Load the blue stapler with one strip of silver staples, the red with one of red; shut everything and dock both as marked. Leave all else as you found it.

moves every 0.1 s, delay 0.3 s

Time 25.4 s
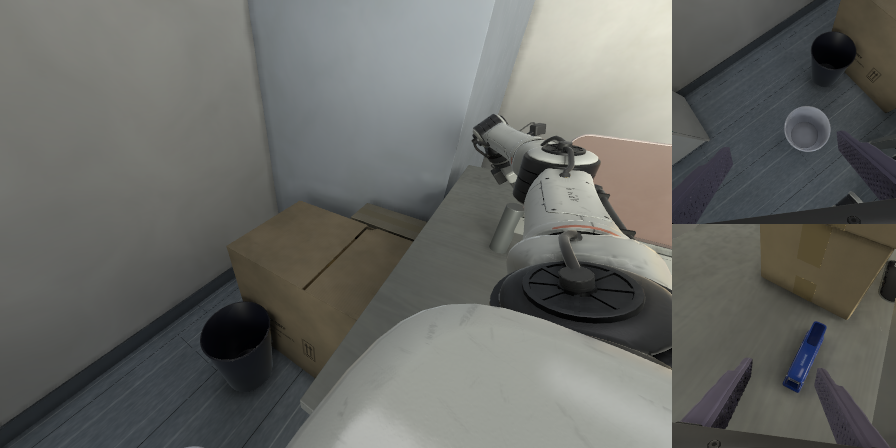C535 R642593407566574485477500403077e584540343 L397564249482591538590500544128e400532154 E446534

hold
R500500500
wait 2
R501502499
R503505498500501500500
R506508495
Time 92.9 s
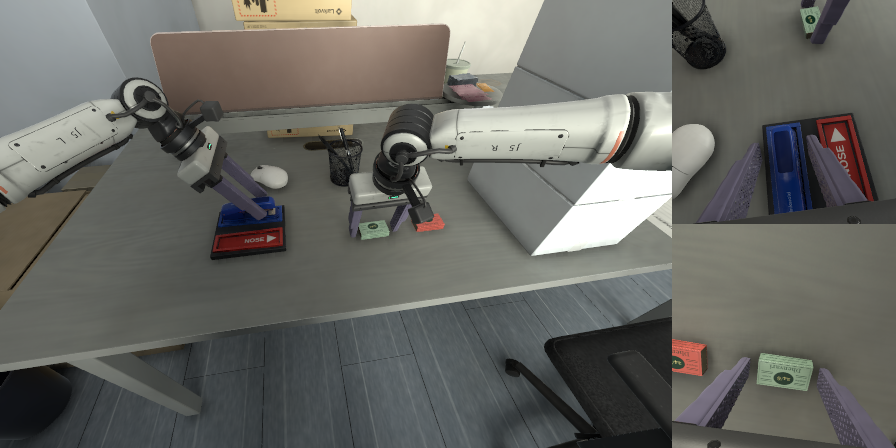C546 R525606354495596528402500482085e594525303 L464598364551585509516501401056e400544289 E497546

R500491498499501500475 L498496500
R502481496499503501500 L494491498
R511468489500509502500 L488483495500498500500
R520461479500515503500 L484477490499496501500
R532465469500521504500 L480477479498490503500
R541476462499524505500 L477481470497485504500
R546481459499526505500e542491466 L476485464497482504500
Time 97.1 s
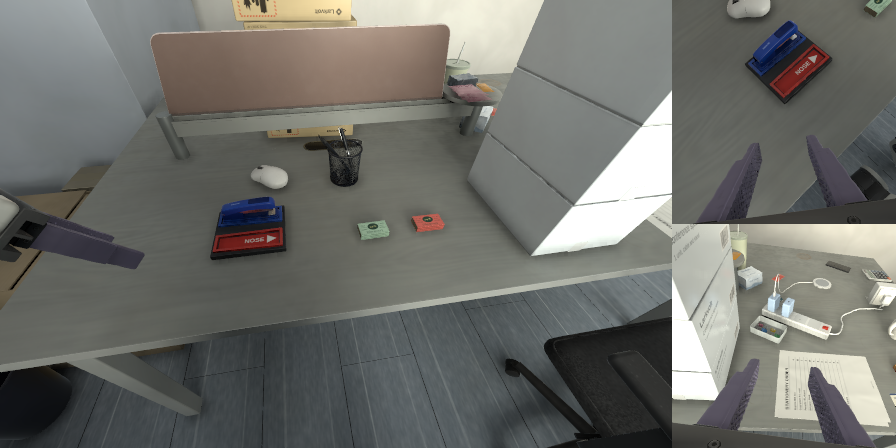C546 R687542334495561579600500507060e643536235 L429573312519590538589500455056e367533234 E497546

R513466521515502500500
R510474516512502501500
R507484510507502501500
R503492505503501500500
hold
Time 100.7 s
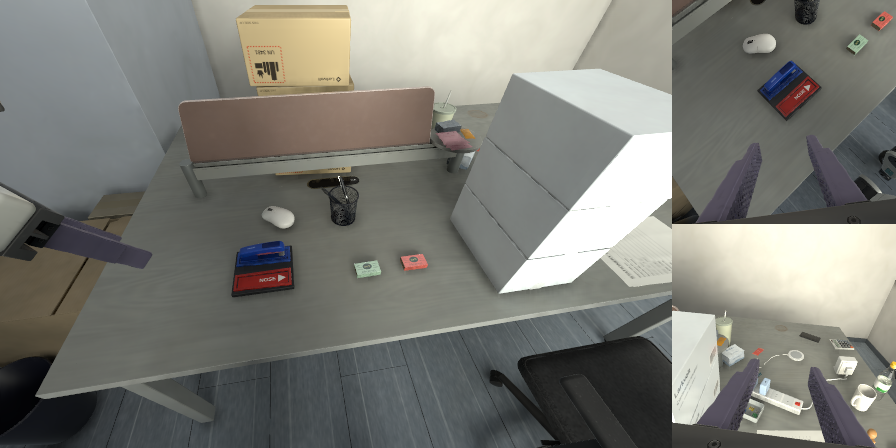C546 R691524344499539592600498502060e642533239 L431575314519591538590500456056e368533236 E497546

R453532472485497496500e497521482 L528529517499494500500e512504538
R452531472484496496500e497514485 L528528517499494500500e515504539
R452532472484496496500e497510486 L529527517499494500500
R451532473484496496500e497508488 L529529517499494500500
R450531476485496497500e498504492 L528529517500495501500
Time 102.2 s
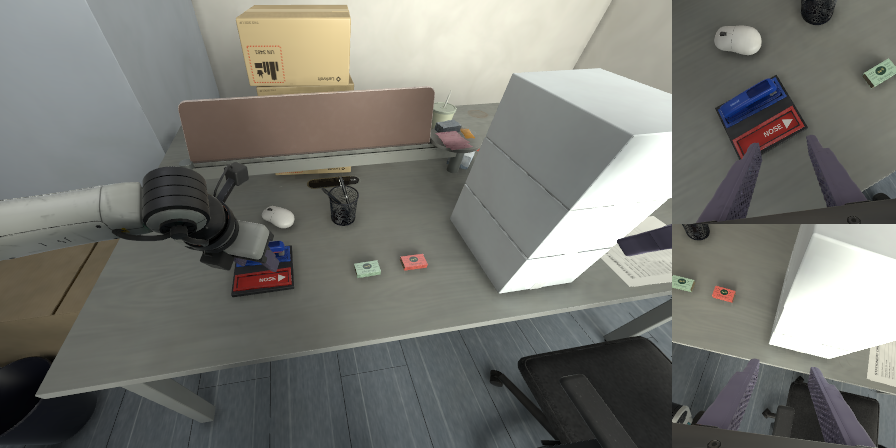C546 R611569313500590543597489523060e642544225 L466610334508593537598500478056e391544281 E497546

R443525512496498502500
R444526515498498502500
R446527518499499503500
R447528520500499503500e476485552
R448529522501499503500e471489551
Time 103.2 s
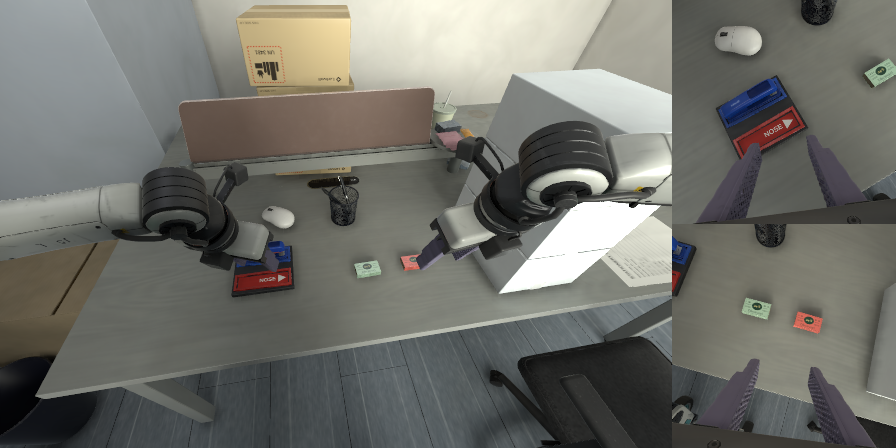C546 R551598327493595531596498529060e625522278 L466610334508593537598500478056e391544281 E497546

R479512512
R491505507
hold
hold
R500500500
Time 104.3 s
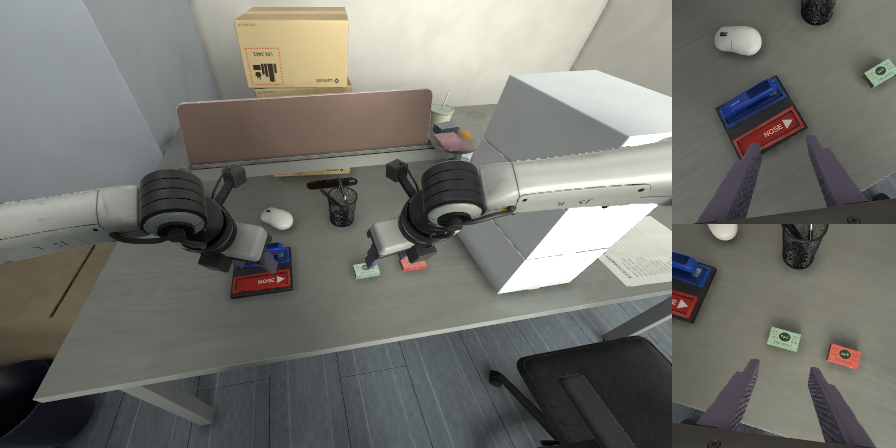C545 R529611338488593535595500533060e607527297 L464610333507593537598500480056e390544279 E496545

E422446
hold
hold
hold
hold
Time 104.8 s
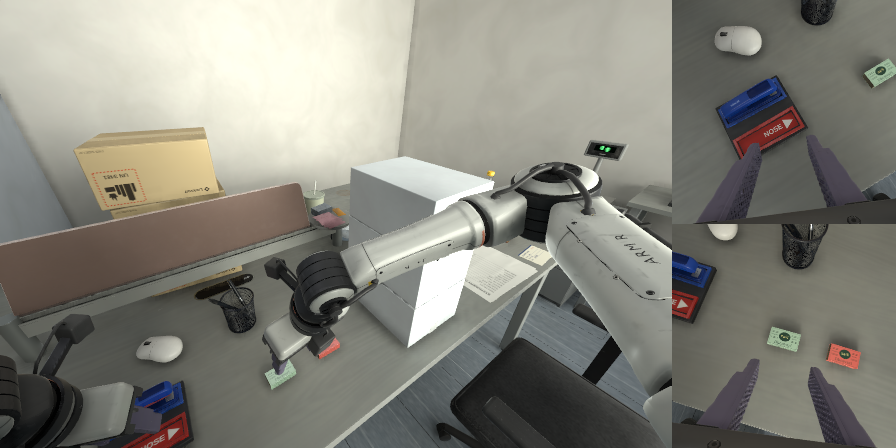C527 R480616334474593526570500571060e568533333 L424616302490593536597500526056e382550220 E470527

hold
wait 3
B500500497
B500500492
B499500487
B499500483
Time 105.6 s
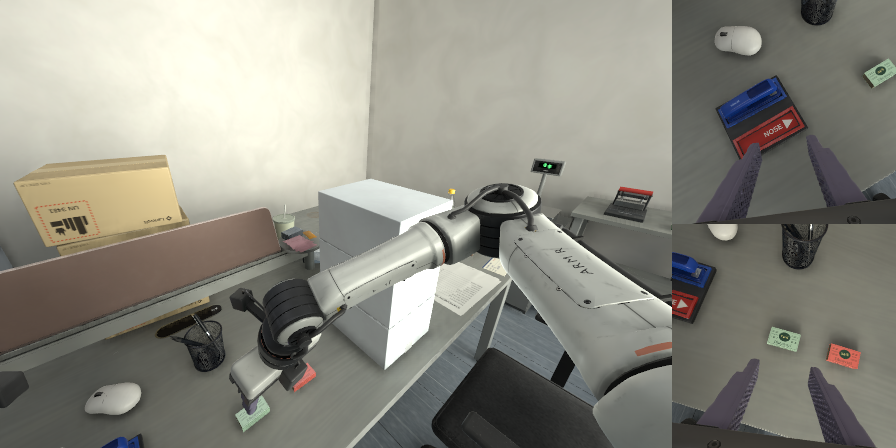C524 R473617332472593524565500576060e561534337 L419617295488593535595500532056e383551211 E466524

B499500479
L500500501 B499500475
B499500471
R501500501 B499500466
B499500462
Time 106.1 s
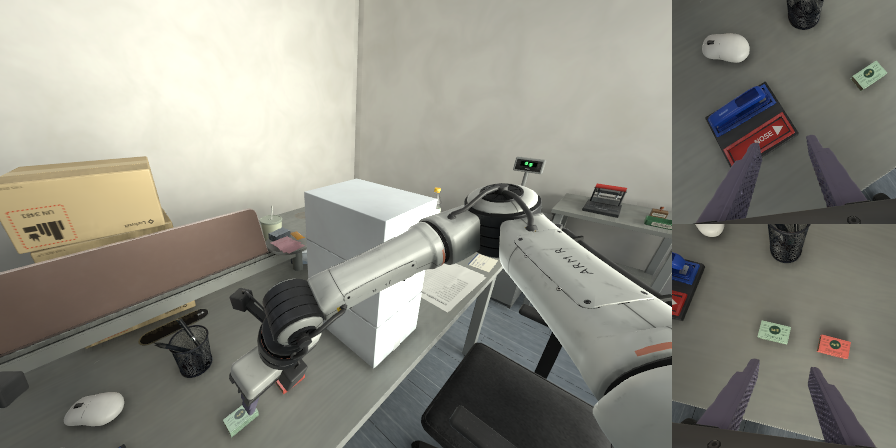C524 R473617332472593525565500576060e562534336 L419617296488593535595500532056e383551212 E466524

B498500458
B498500455
L501500500 B498500451
B498500447
R500500500500501500500 B497500443
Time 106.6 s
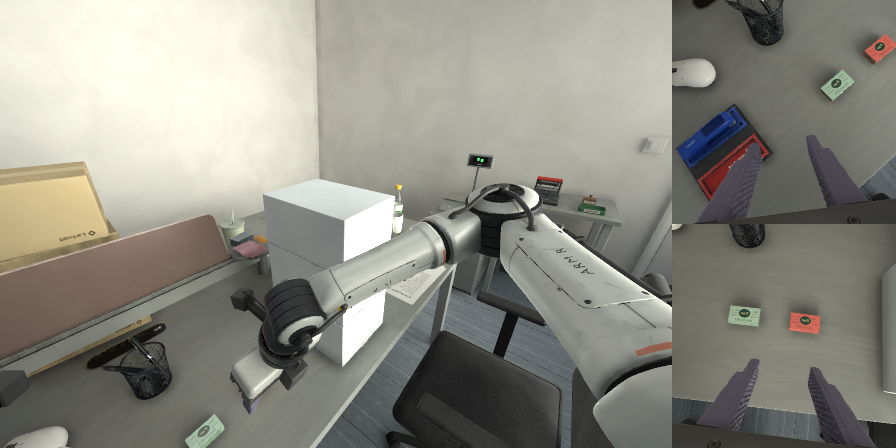C524 R473617332472593524565500576060e561534337 L419617296488593535595500532056e383551211 E466524

B497500440
B498500437
B498501434
B497501431
R501500500 B497500428
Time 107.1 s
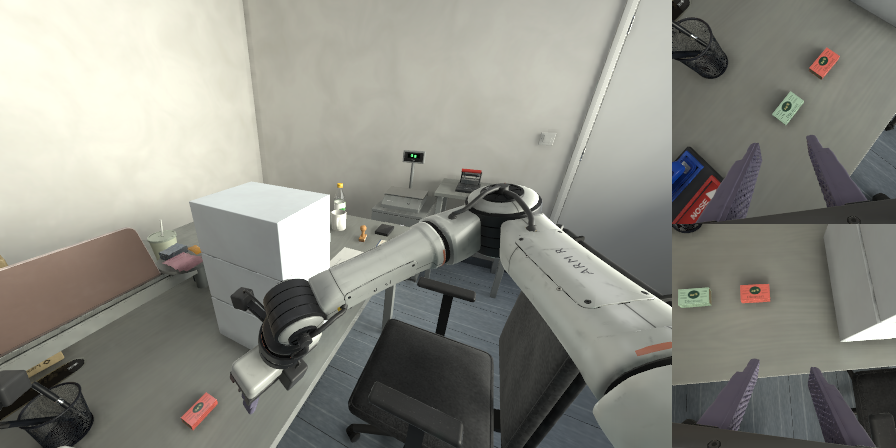C524 R473617332472593525566500575060e561534337 L419617296488593535595500532056e383551212 E466524

B497500426
B497500424
B497500422
L500499500 B497500420
B496500418
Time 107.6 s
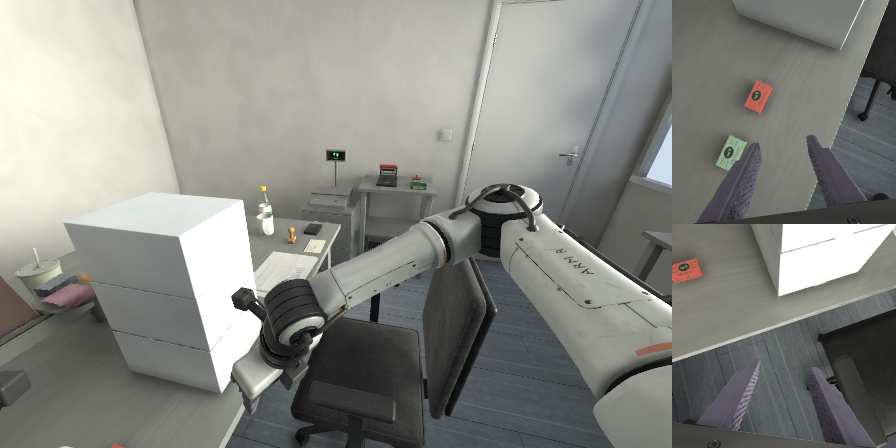C524 R473617332472593525566500575060e565534335 L419617296488593535595500532056e383551215 E466524

B496500417
B497500416
L500500500 B497501415
B496501414
B496500413
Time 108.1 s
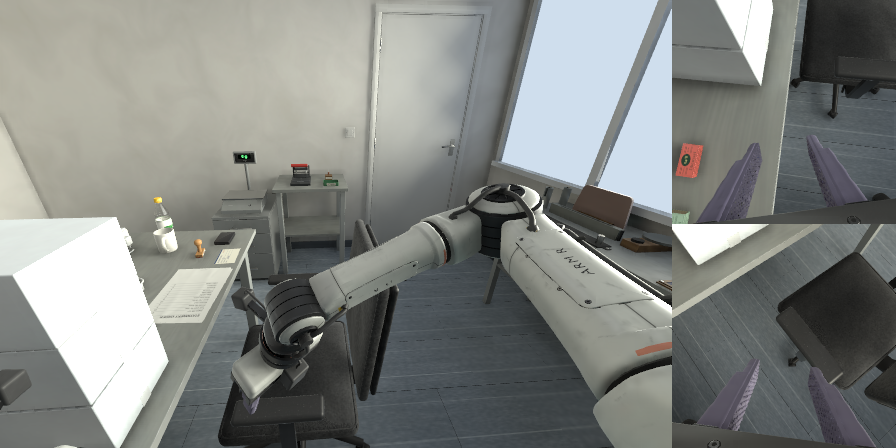C524 R473617332472593525566500575060e561534337 L419617296488593535595500532056e383551212 E466524

L501500500 B497500413
B497500413
B496500413
B496500414
B497501415
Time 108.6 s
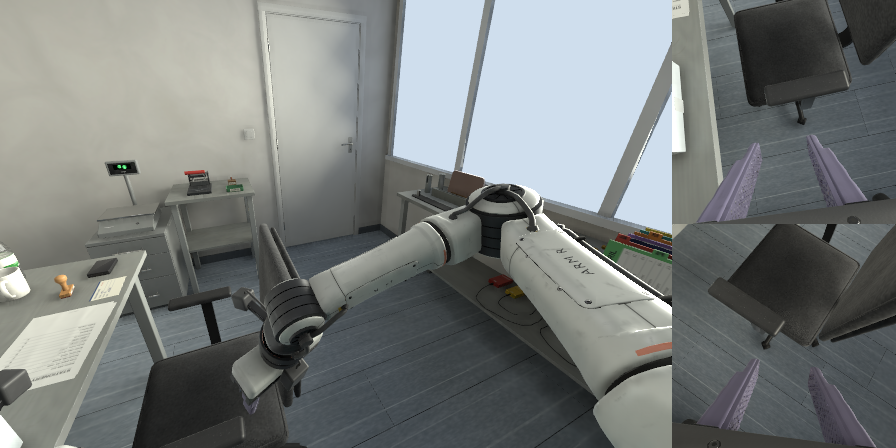C524 R473617332472593525566500575060e561534337 L419617296488593535595500532056e383551212 E466524

B497501416
B497500416
B496500417
B496500419
B497500422
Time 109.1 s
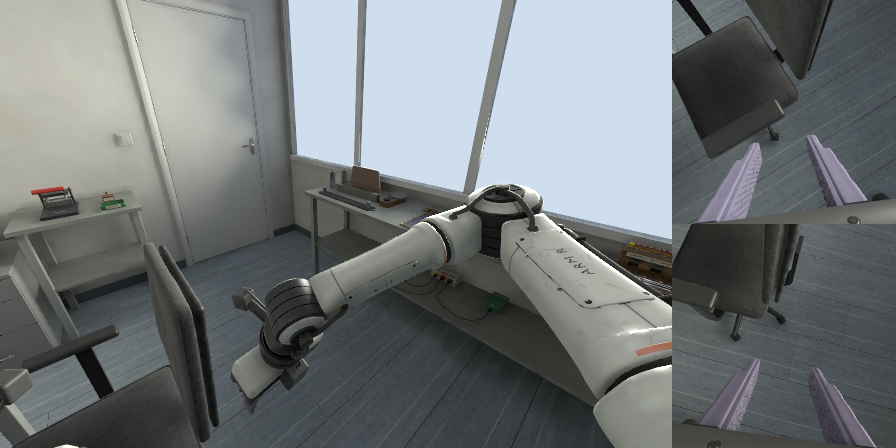C524 R473617332472593525566500575060e561534337 L419617296488593535595500532056e383551212 E466524

B497500424
B497501425
B497501427
B497500430
B497500434
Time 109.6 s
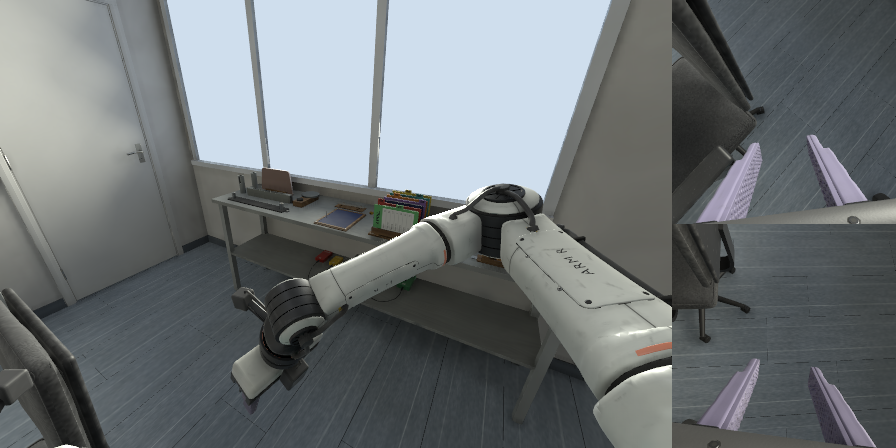C524 R473617332472593525566500575060e561534337 L419617296488593535595500532056e383551212 E466524

B498500436
L499500499 B498500439
B498500442
B498500446
B498500450
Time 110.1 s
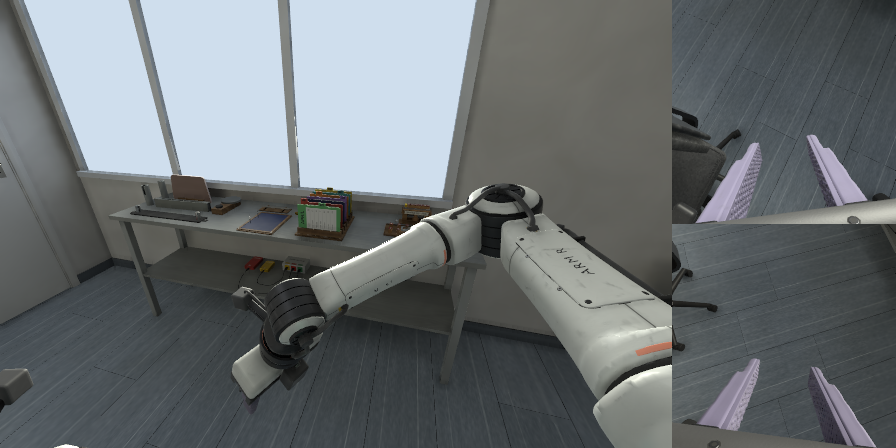C524 R473617332472593525566500575060e561534337 L419617296488593535595500532056e383551212 E466524

B498500454
B498500457
R499500499 B498500461
B498500465
B499500469
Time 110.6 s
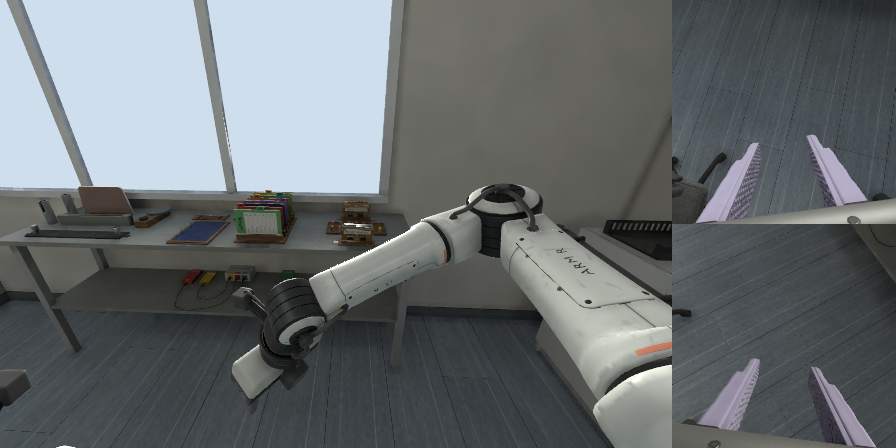C524 R473617332472593525566500575060e561534337 L419617296488593535595500532056e383551212 E466524

B499500473
B499500478
L500500499 B499500482
R499500500500499500500 L499500499 B500500487
L499500499 B500500491
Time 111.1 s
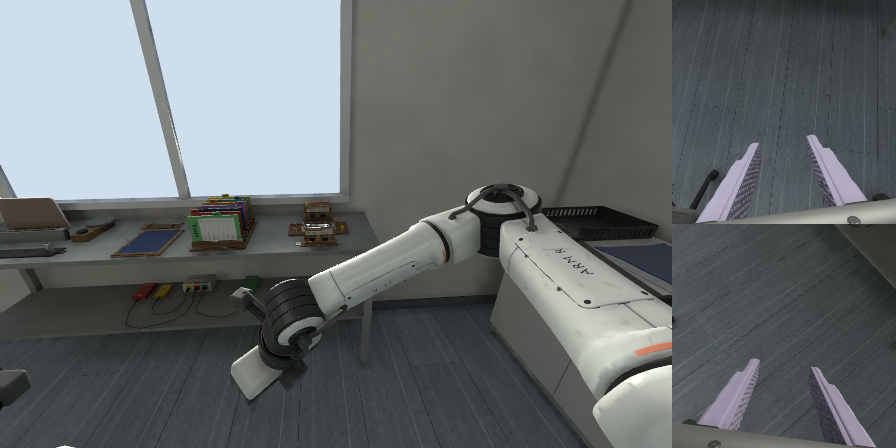C524 R473617332472593525566500575060e561534337 L419617296487593535595500532056e383551212 E466524

hold
hold
hold
hold
hold
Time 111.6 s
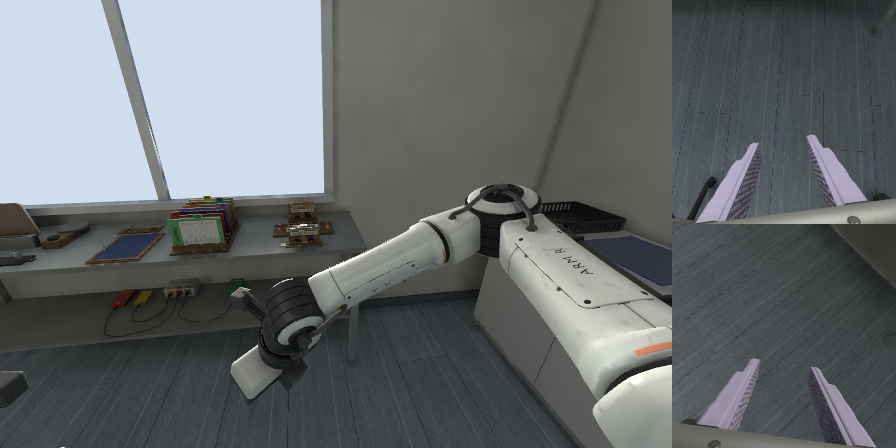C524 R472617332471593524565500576060e561534337 L419617295488593535595500532056e383551211 E466524

E509500
E533502
E566506
E599509
E622511
E631511
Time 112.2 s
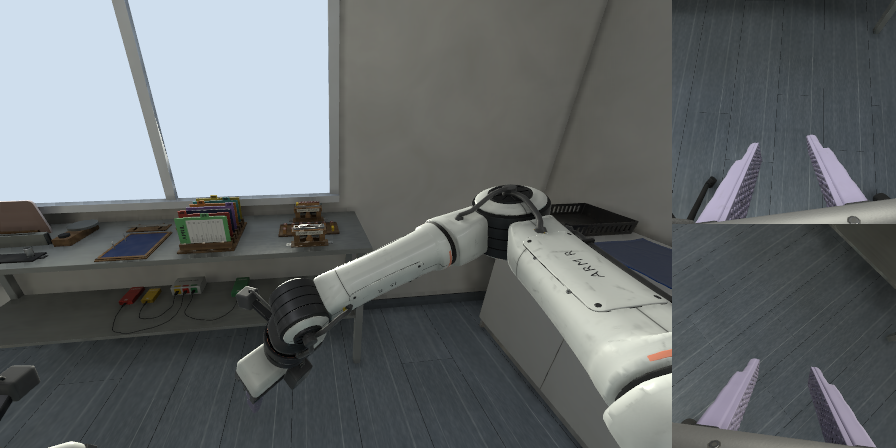C524 R477617334473593526568500573060e565534334 L422617299489593536596500528056e382551216 E468524

E625511
E604509
E571506
hold
hold
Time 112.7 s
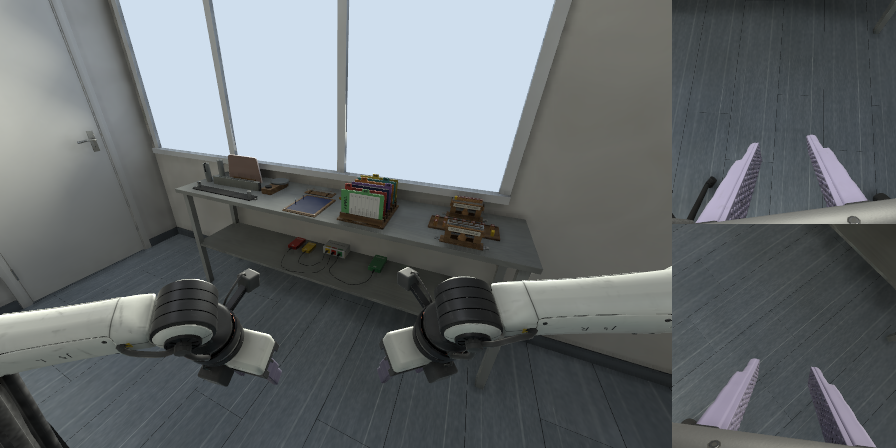C527 R534616333490593536596500527060e610533288 L469616332509593536597500475056e393550282 E499527

hold
hold
hold
hold
hold
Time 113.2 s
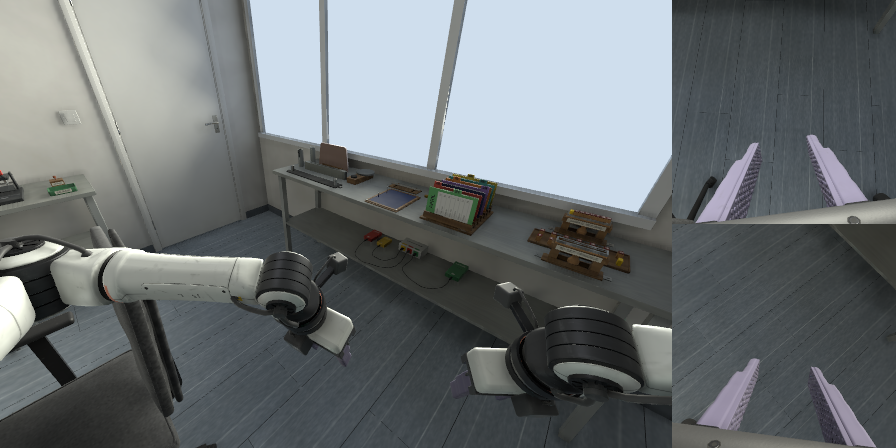C529 R565616319501593537600500496060e623533253 L503616338520593532584500446056e414550314 E517529

B501500501
B504500502
B508500504
B512500505
B516500507
B520500510
B524500512
B528501513
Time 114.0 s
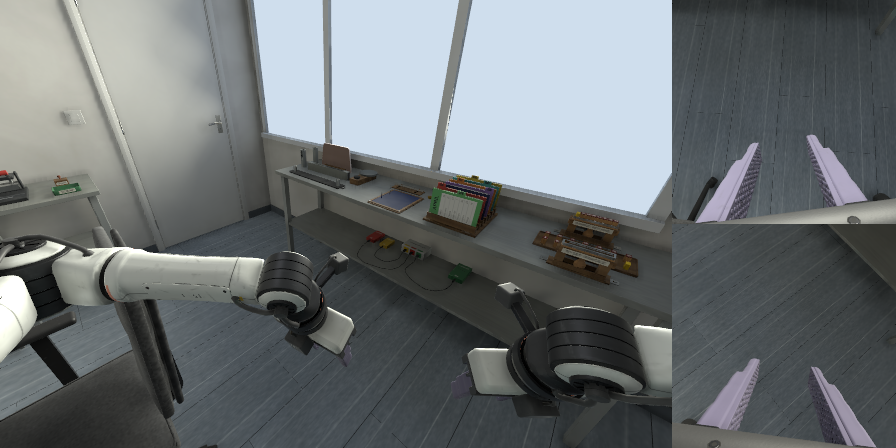C529 R565616319501593538600500496060e623533253 L503616338520593532584500446056e414550314 E517529

B532501515
B535500517
B538500518
B542501520
B545501521
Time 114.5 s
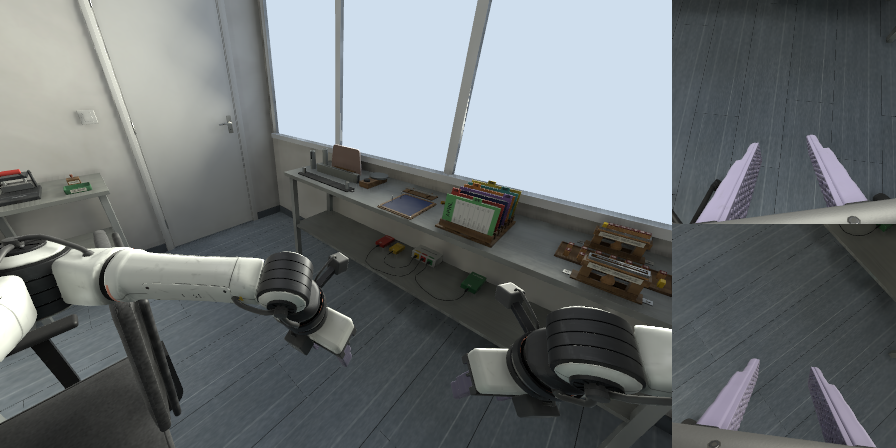C529 R565616319502593538600500496060e623533253 L503616338520593532584500446056e414550314 E517529

L499501501 B548501523
B551501524
B554501526
R499500501 B557502527
L500500500 B560502529
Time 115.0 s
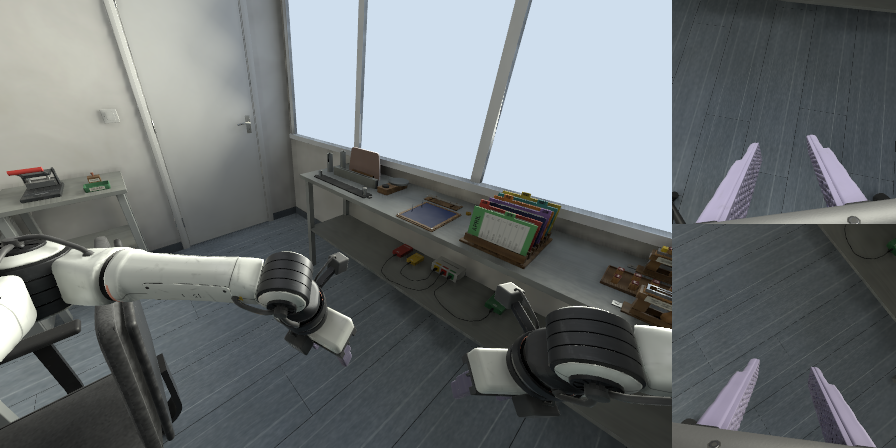C529 R565616319501593537600500496060e623533253 L503616338520593532584500446056e414550314 E517529

B562502530
B564502531
B566502531
B568502532
B570502533
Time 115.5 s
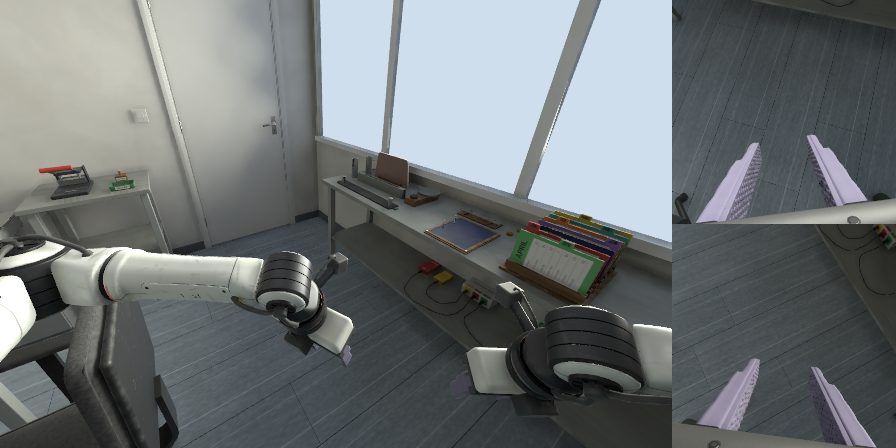C529 R565616319502593537600500496060e624533258 L503616338520593532584500446056e414550316 E517529

B571502534
B572502535
B573502535
B574502535
B575503536
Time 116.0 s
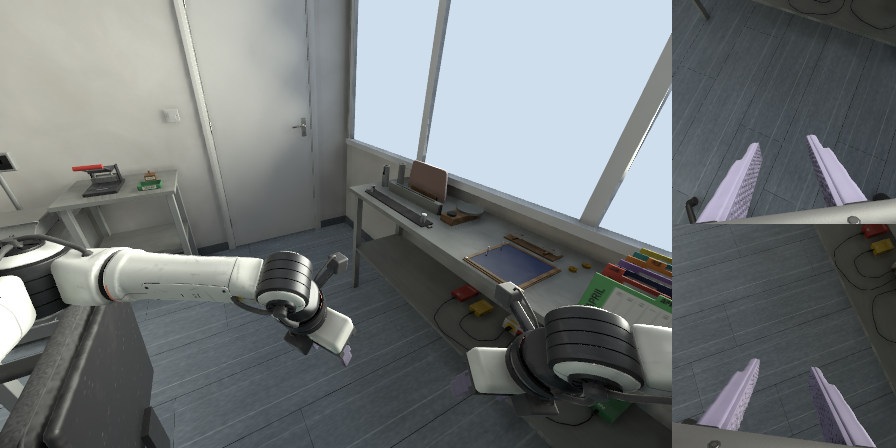C529 R565616319501593537600500496060e623533253 L503616338520593532584500446056e414550314 E517529

B576503536
B576502536
B575502536
B575503536
B575503536
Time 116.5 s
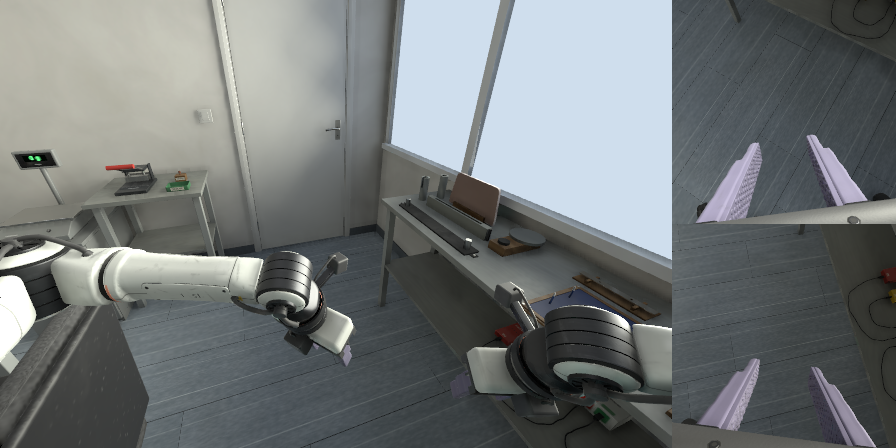C529 R565616319501593537600500496060e623533253 L503616338520593532584500446056e414550314 E517529

B574502535
B573502535
B572502534
B571502534
B570502533
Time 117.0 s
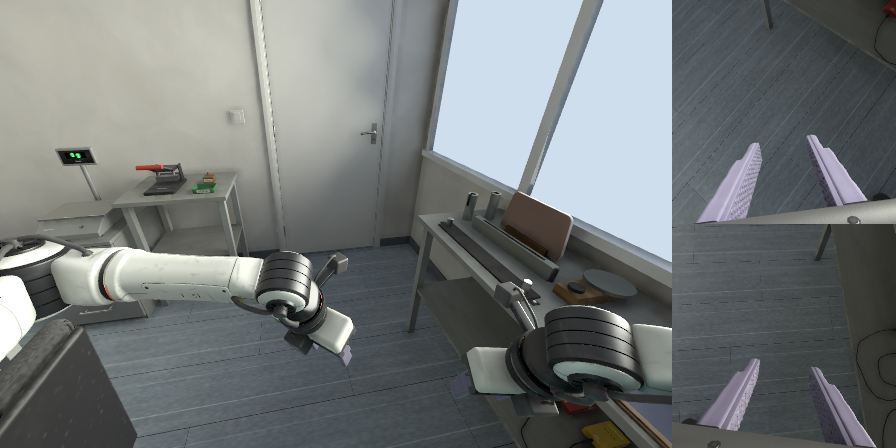C529 R565616319501593537600500496060e623533253 L503616338520593532584500446056e414550314 E517529

B568502533
B566502532
B564502530
B562502529
B560502528
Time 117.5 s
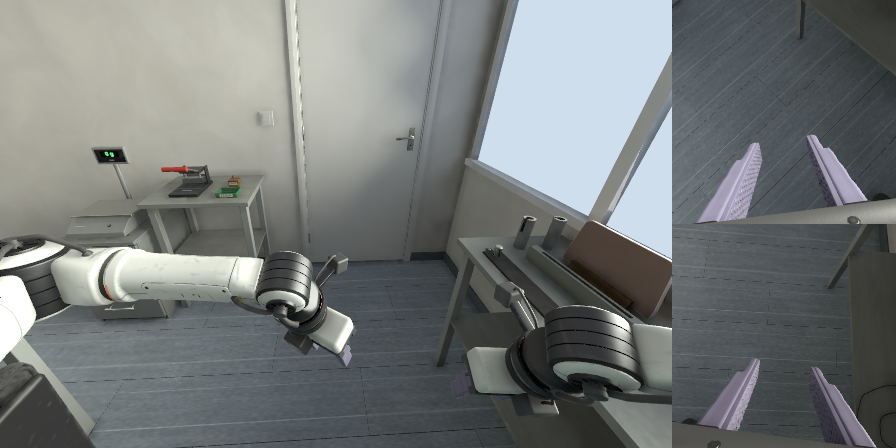C529 R565616319501593537600500496060e623533253 L503616338520593532584500446056e414550314 E517529

B557501527
B554501526
B551501525
B548501523
R500500500 B545501521
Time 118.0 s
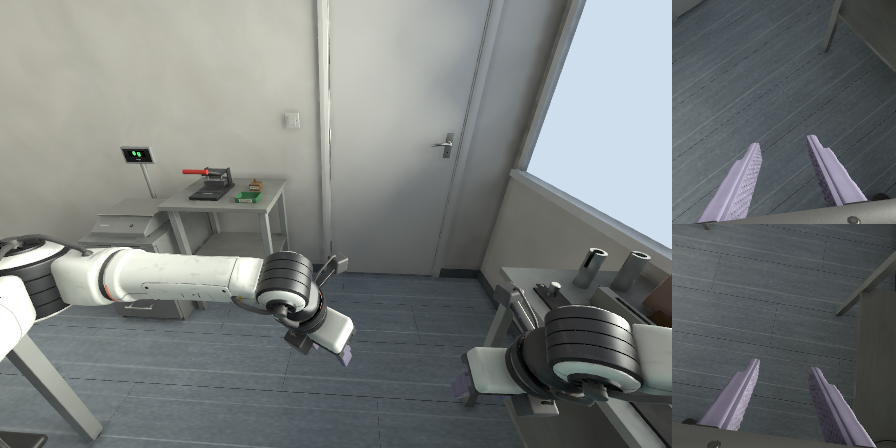C529 R565616319502593537600500496060e623533253 L503616338520593532584500446056e414550314 E517529

B542501520
B538501519
R500500499 B535500517
B531500515
L501500500 B527500513
